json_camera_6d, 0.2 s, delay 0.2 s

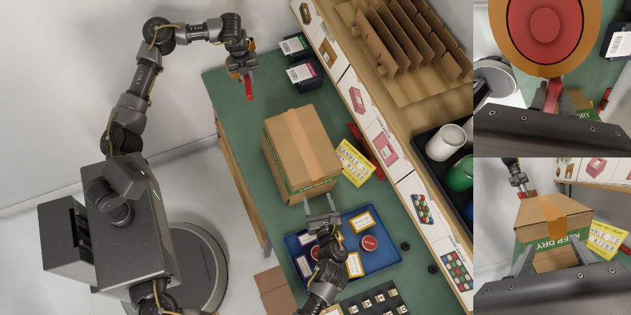R 276 144 1380, -11 -77 63, 98 -19 -6, 70. L 44 -306 1584, 23 51 83, 97 -18 -16, 22. Base. Camera 1535, -3 -40 -91
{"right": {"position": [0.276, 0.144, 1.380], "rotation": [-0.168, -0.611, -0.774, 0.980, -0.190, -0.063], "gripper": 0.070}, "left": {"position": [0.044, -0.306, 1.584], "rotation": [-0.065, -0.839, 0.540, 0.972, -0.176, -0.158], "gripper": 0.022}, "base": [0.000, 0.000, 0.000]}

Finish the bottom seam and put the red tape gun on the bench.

{"right": {"position": [0.307, 0.163, 1.448], "rotation": [-0.101, -0.598, -0.795, 0.947, -0.302, 0.107], "gripper": 0.070}, "left": {"position": [0.009, -0.313, 1.651], "rotation": [0.504, -0.770, 0.391, 0.861, 0.413, -0.296], "gripper": 0.000}, "base": [0.000, 0.000, 0.000]}
